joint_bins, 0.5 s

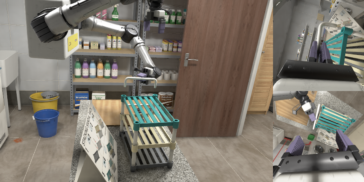R joints 119 3 -104 78 -59 84 26, 511 76 1436, 1 2 -100, 69 -72 -1, 94. L joints 81 29 -129 76 -164 -81 -43, 457 92 1154, -54 -84 6, -7 -2 -100, 12. Torso joints 745. Base. Camera 409 -1279 1567, 2 94 -34, 100 0 7

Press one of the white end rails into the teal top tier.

128 128 128 128 128 128 128 255 128 105 120 114 129 128 120 0 128 128 128 128
